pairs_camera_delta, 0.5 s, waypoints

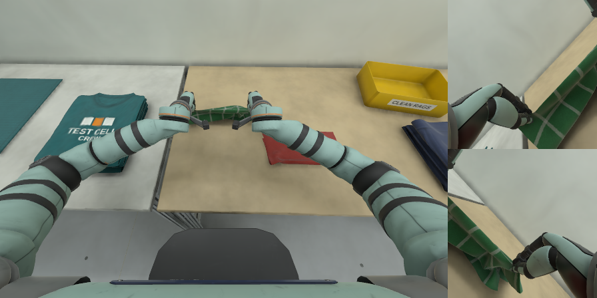R 97 -151 623, 0 11 99, 0 -99 11, 0, tips 13 32 105, 18 40 105, 3 39 105. L -116 -151 625, 0 11 99, 0 99 -11, 0, tips 13 -32 105, 18 -41 105, 3 -40 104. Base. Head 0 52. Camera 530, 0 -54 -84

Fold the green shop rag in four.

R: position x=+0 y=+40 z=+5 rotation rx=+3.9 ry=+0.3 rz=-0.2 thumb thumb_x=+5 thumb_y=+33 thumb_z=-19 index index_x=-3 index_y=-21 index_z=-12 middle middle_x=+2 middle_y=-12 middle_z=-7 | L: position x=-1 y=+41 z=+4 rotation rx=+4.1 ry=+0.1 rz=+0.0 thumb thumb_x=+5 thumb_y=-35 thumb_z=-20 index index_x=-4 index_y=+22 index_z=-13 middle middle_x=+1 middle_y=+9 middle_z=-6 | base forward=+0 left=+0 turn_left=+0.0 | head pan=+0.1 tilt=-0.2
